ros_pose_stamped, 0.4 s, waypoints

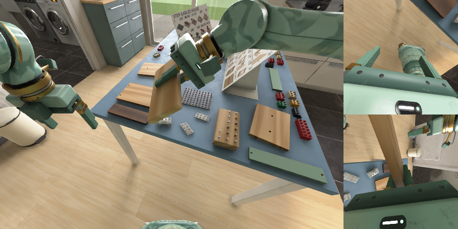R 469 24 268, 0 77 -64, 1 64 77, 15. L 401 277 188, 1 0 -100, -1 -100 0, 107. Base. Head 0 50. Camera 190 0 482, 64 0 -77, 0 -100 0
right_pose: {position: {x: 0.4690, y: 0.0238, z: 0.2680}, orientation: {x: -0.004, y: -0.906, z: -0.423, w: 0.003}}
right_gripper: {position: 0.0146}
left_pose: {position: {x: 0.4012, y: 0.2768, z: 0.1876}, orientation: {x: 1.000, y: -0.003, z: 0.005, w: 0.001}}
left_gripper: {position: 0.1066}
base: {forward: 0.0000, left: 0.0000, turn_left: 0.000}
head: {pan: -0.001, tilt: 0.874}

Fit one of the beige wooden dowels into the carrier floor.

right_pose: {position: {x: 0.4696, y: 0.0236, z: 0.2682}, orientation: {x: -0.004, y: -0.906, z: -0.423, w: 0.003}}
right_gripper: {position: 0.0000}
left_pose: {position: {x: 0.4020, y: 0.2767, z: 0.1880}, orientation: {x: 1.000, y: -0.003, z: 0.005, w: -0.001}}
base: {forward: -0.0016, left: -0.0054, turn_left: -0.005}
